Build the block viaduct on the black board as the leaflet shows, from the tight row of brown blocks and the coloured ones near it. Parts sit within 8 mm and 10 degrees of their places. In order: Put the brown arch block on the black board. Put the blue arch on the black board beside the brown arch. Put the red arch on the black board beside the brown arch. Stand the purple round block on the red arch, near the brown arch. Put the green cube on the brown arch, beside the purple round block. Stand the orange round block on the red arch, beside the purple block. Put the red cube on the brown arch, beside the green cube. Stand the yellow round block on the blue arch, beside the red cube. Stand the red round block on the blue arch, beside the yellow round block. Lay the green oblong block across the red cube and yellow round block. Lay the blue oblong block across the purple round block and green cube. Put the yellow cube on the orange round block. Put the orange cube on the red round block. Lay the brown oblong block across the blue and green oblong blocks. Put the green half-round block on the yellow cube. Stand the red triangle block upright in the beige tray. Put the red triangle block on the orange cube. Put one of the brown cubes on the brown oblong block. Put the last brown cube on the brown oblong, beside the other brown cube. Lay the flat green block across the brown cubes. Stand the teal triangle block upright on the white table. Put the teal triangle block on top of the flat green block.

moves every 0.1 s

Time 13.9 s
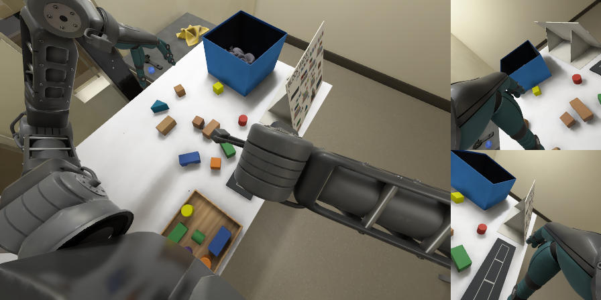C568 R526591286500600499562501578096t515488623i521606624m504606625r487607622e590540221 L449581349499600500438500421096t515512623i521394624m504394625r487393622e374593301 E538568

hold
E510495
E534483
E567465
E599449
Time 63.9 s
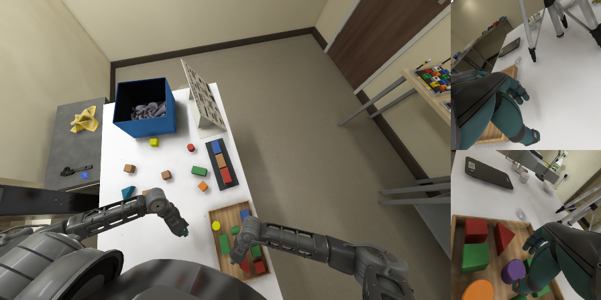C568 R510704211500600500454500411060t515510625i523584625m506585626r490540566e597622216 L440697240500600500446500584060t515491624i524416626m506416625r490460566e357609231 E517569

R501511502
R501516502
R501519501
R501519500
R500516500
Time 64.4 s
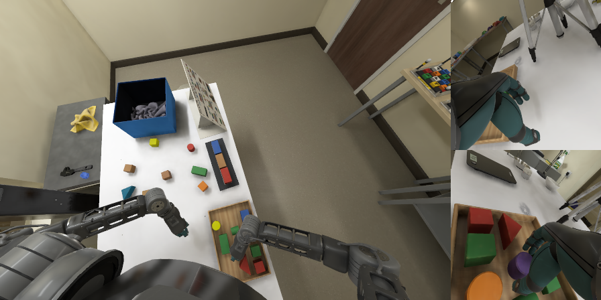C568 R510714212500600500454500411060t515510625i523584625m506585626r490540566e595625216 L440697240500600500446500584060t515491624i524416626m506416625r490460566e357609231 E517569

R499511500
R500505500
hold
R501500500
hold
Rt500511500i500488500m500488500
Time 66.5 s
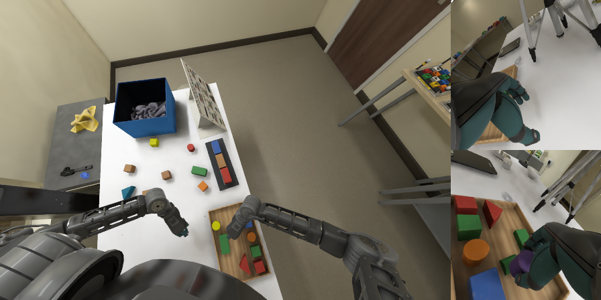C568 R506706235500600499438499421036t515520624i524571625m506571625r490542557e593623224 L440697240500600500446500584060t515491624i524416626m506416625r490460566e358609231 E517569

R490494553500513500500t501516497i498492498m500492498r500501499
R490493553500513500500t502524494i498489497m500489496
R490493553500513500500t503531491i498485496m499486495
R491493552500513500500t503533490i498485496m499485495
R490493552501513500500
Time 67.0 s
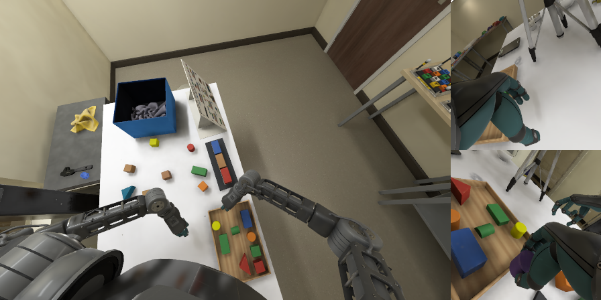C568 R501702264500600498421499439035t515520624i524570625m506571625r490543556e585623234 L440697240500600500446500584060t515491624i524416626m506416625r490460566e358609231 E517569

R490493552501513500500t503531491
R490494552500513501500t503529491
R490494552500512501500t503527493i498487497m500487496
R491494550501513500500t502524494i499488497m500488496
R491494544501514500500t502522495i499489498m500489497
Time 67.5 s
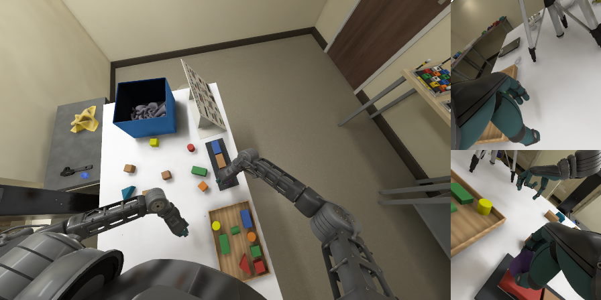C568 R496699293499600498408499460035t515520624i524571625m506571625r490543556e573622245 L440697241500600500446499584060t515491624i524416626m506416625r490460566e358609231 E517569

R493498535500511500500t502520496i499490498m500490497
R495503525t502519496i498491498m500491497
R497504516t502518496
R499502506501500500500t501517496i499492498m501492497
Rt501519496i499491498m501491497
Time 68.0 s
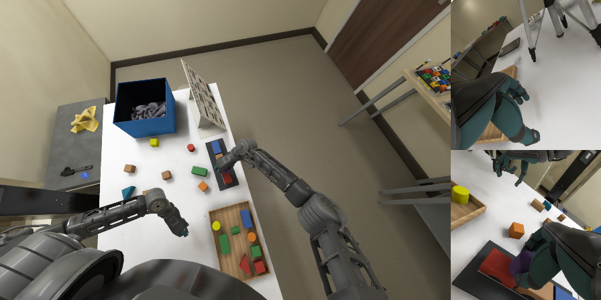C568 R494699306499600498405498469036t515520624i524571626m506571625r490543556e565620250 L440697240500600500446500584060t515491624i524416626m506416625r490460566e358609231 E517569

Rt501522495i499489498m500489497
Rt502525493i498487497m500488496
R499502500500500499500t502526493
R499505499500500498500t502524494
R499506499501500498500i498488497
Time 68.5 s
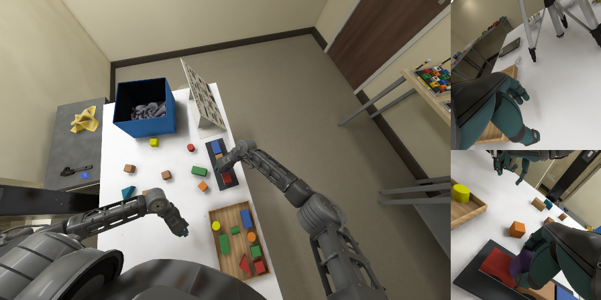C568 R494701305501600499405500469036t515520624i524571626m507571625r490543556e565620250 L440697240500600500446500584060t515491624i524416626m506416625r490460566e358609231 E517569

R499507499
R500507500500500499500t502522495i498489497m499489496
R500506500t502521495
R500504500
Rt502523494
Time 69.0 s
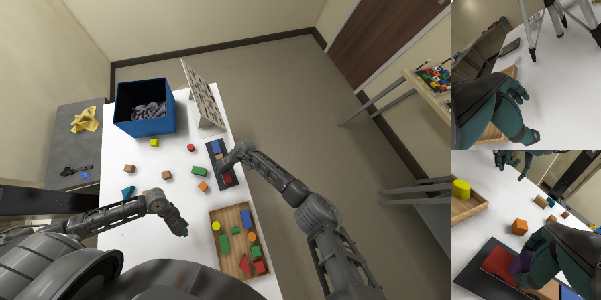C568 R494704305502600499405502469036t515520624i523571625m506571625r490543556e563621250 L440697240500600500446500584060t515491624i524416626m506416625r490460566e358609231 E517569

Rt502525493i499488497m500488496
Rt502526493i499487497
hold
Rt501514497i499493498m500494498
Rt500499500i499500500m500499500
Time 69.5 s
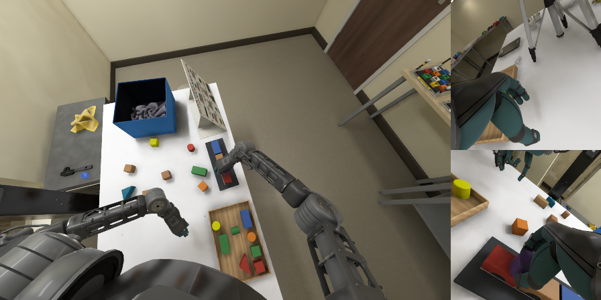C568 R494704305502600499405502469035t515520624i524570625m506571625r490543556e563621250 L440697240500600500446500584060t515491624i524416626m506416625r490460566e358609231 E517569

Rt500498500i499502500m500502500
Rt500496500i500504500m500504500
Rt500493500i500509500m500509500r500499502
Ri500508500m500508500r500499505
Rt500497500i500505500m500505500r500498506
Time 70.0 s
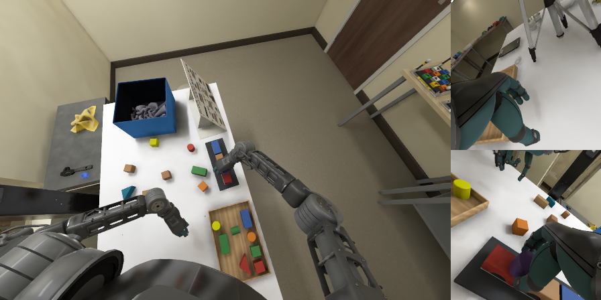C568 R494704305502600499405502469051t515512624i523579625m506579625r490542558e563621250 L440697240500600500446500584060t515491624i524416626m506416625r490460566e358609231 E517569

Rt500501500r500498506
R500495500r500499505
R500486500
R503477495
R507471484
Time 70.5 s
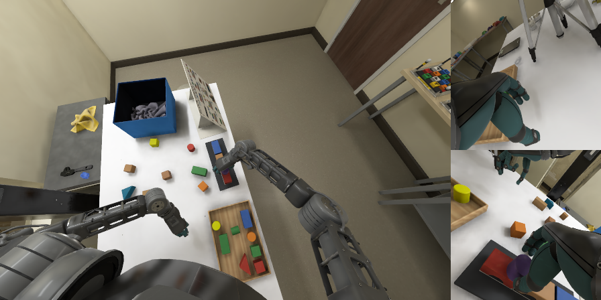C568 R494698304502600499405502469052t515513624i523580625m506581625r490540565e567620250 L439697241500600500446500584060t515491624i524416626m506416625r490460566e358609231 E517569

R512478470500501500500
R516493459
R518503454500501501500
R518506454500501501500
R518506454499501500500
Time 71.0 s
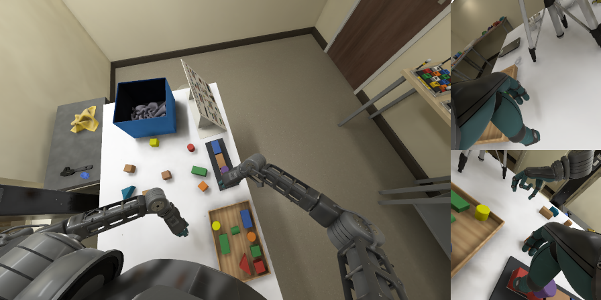C568 R502694283501600500404501471052t515513624i523580625m506581625r490540566e587620236 L440697240500600500446500584060t515491624i524416626m506416625r490460566e358609231 E517569

R518506453499501500500
R518506453500501500500
R518506453500501500500
R518506454
R518505454500501500500
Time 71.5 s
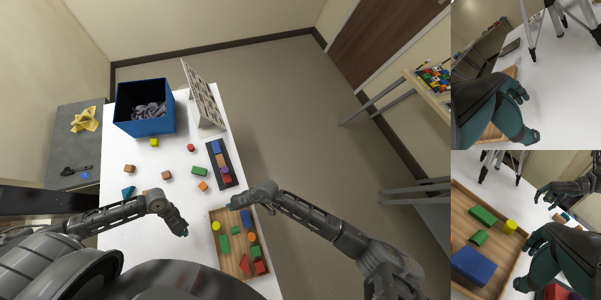C568 R512697257501600500404501473052t515513624i523580625m506581625r490540566e601618218 L440697240500600500446500584060t515491624i524416626m506416625r490460566e358609231 E517569

R518505453
R519506453500501501500
R519506454
R518506453500501500500e517483470
R518506453e515481472
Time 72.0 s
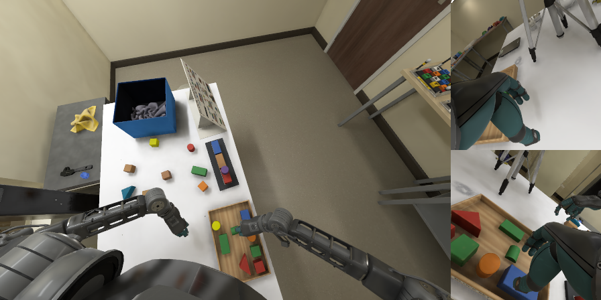C568 R521699231501600500403501475052t515513624i523580625m506581625r490540566e611610199 L440697240500600500446500584060t515491624i524416626m506416625r490460566e357609231 E517569

R518505453
R517505455500501500500
R516506460
R512508469
R507511481
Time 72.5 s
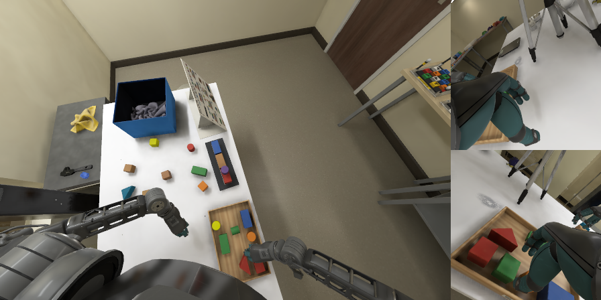C568 R530702208501600501403501476052t515513624i523580625m506581625r490540566e616601185 L440697240500600500446500584060t515491624i524416626m506416625r490460566e357609231 E517569

R504510490
hold
hold
hold
hold
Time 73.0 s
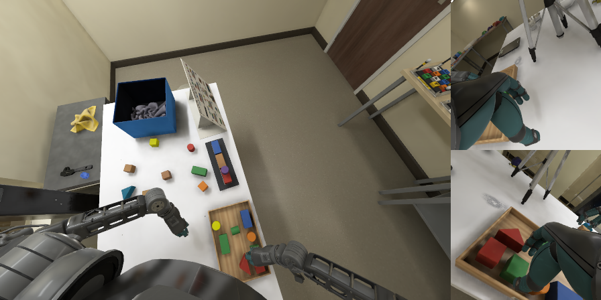C568 R531705206501600501403501476052t515513624i523580625m506581625r490540566e616601184 L440697240500600500446500584060t515491624i524416626m506416625r490460566e358609231 E517569

R498506500499502501500
R496513500498504501500
R497516500499503501500
R499515500
R500509500
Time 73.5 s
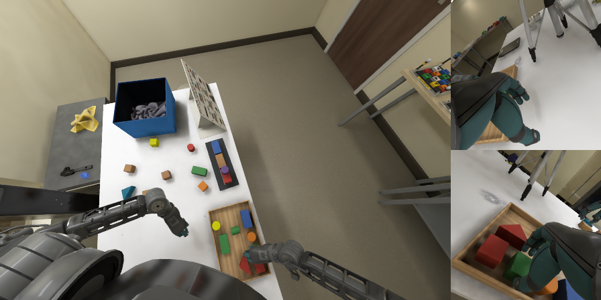C568 R530712206499600499402499480052t515513624i523580625m506581625r490540566e614605185 L440697240500600500446500584060t515491624i524416626m506416625r490460566e358609231 E517569

hold
R500500500
hold
Rt500505500i500495500m500494500
Rm500490500
Rt500505500i500495500m500495500
Rt500504500i500495500m500495500
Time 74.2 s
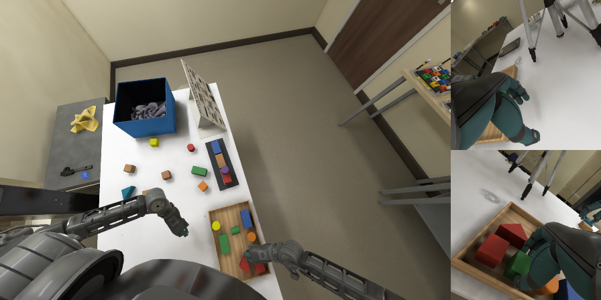C568 R530712206499600499402499480042t515517625i523576625m506574626r490540566e614605185 L440697240500600500446500584060t515491624i524416626m506416625r490460566e358609231 E517569

Rt500499500i500495500m501500500
Rt501515497i499493498m500491497r500500499
Rt503532490i499486496m500484494r500500497
Rt504545482i498481494m499479491
R500499500t504542484r500500497
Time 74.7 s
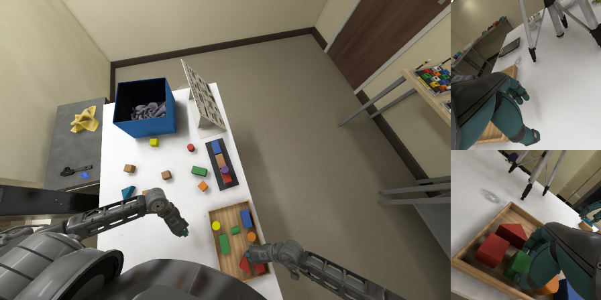C568 R530712206499600499402499480037t516520624i524572625m507572625r490540563e614605185 L440697240500600500446500584060t515491624i524416626m506416625r490460566e358609231 E517569

R500490500t504543483i498478494m499477491r500500497
R500480502t504540485i498479495m499478492
R497470510t503535488i498482496m499481494r500501497
R493466521t502530491i498486497m499484495r500501497e506490507
R488472534500499500500t501522495i499490498m500488497
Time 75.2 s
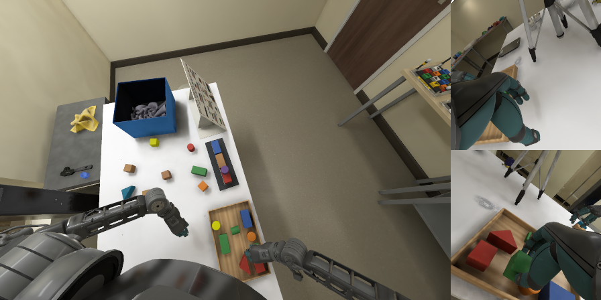C568 R528700210499600499402499480037t515520624i523572625m506572625r490541559e616601185 L440697240500600500446500584060t515491624i524416626m506416625r490460566e357609231 E517569

R485481542t501516497i500493499m500491498r500501497
R482486546500499500500t500512498i500495499m500493498
R482487547500498500500t500510498i500496499m499494498
R483487547t501512498m499493498r500501499
R483487546500499500500t501518496i499493498m499490497r500501500
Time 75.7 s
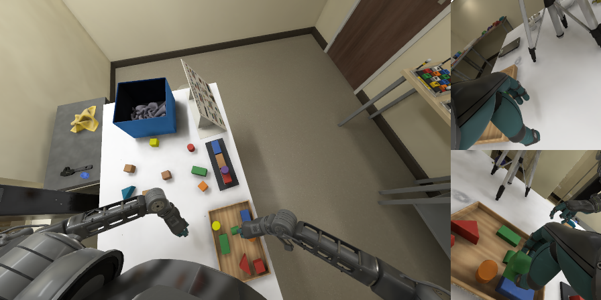C568 R520692235499600499403499477038t515519624i524572625m506572626r490542556e612609200 L440697240500600500446500584060t515491624i524416626m506416625r490460566e358609231 E517569

R483487546500499500500t502527493i499488497m500486495e486511536
R483488547500499500500t503533490i498485496m500483494
R483490547500499500500t503534489i498484496m500482493
R483492547500499500500
R483493547501499500500t503533490m499483494
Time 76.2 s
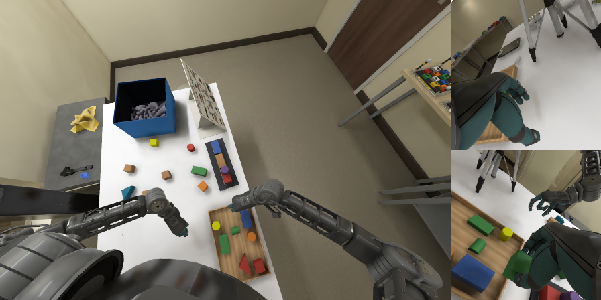C568 R511686261500600498403499475037t516520624i523572625m507572625r490543556e603615220 L440697240500600500446500584060t515491624i524416626m506416625r490460566e358609231 E517569

R482495548501499501500t502531491i499486497m499484494
R482497547500498501500t502528492i499487497m499485495
R482499547t501524494i499489498m499487496
R483499548t501521495i499491498m499488496
R483500547501499500500t501519496m499489497
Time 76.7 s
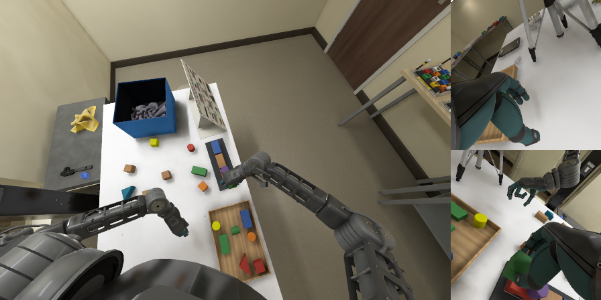C568 R501685287499600498404499473037t515520624i524572625m506572626r490543556e587618238 L440697240500600500446499584060t515491624i524416626m506416625r490460566e358609231 E517569

R483500547501498500500t501518496i499492498
R482500547t501519496
R483500545500499500500t501523495i499490498m500488496
R485501540500499500500t502527493i499488498m500486495
R489504530t502529492i499487497m500485494
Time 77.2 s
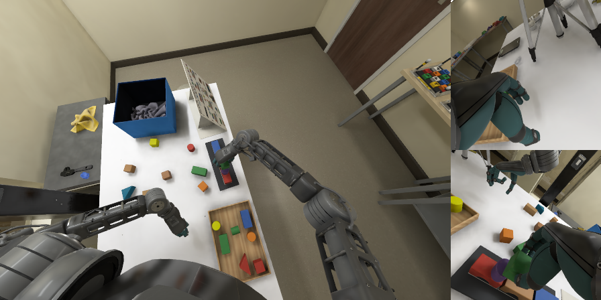C568 R493685312499600498405498470037t515519624i523572625m506572626r490543556e566615255 L440697240500600500446499584060t515491624i524416626m506416625r490460566e358609231 E517569

R493507519
R498505509t502527493i499488497m499486495
hold
R500500500
Rt501525494i499490498m500487496
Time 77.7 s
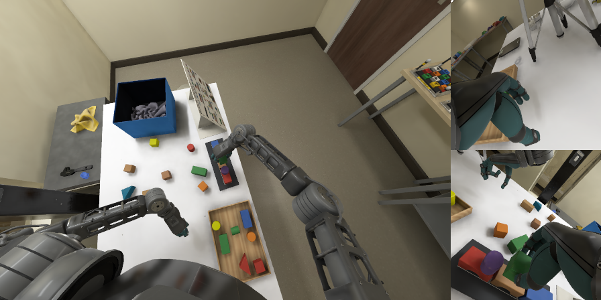C568 R491687317499600499405499470037t515519624i523572625m506571625r490543556e560614258 L440697240500600500446500584060t515491624i524416626m506416625r490460566e358609231 E517569

hold
hold
R499507499500498500500t501524494m500488496
R498515498500496500500
R497521498t501523494
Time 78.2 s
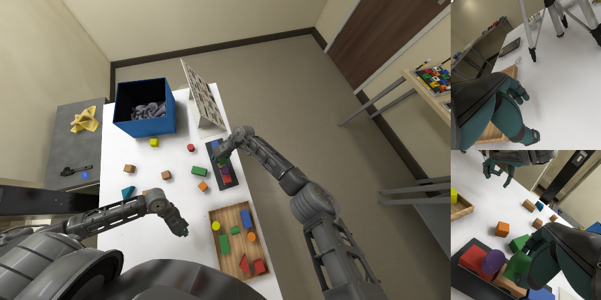C568 R490690317499600499406499467037t515519624i523572625m506572625r490543556e557614258 L440697240500600500446500584060t515491624i524416626m506416625r490460566e358609231 E517569

R499524499
R500520498e490500502
R500513498e495498503
R501508500t501524494m499487496
R501507499
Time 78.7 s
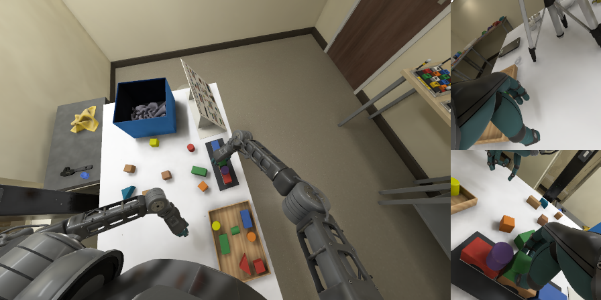C568 R490700316499600499406499467037t515519624i523572625m506572625r490543556e552615258 L440697241500600500446500584060t515491624i524416626m506416625r490460566e358609231 E517569

R500504498
hold
hold
hold
R500502500t501512498i500495499m500493498
Rt501500500i500500501m500499500
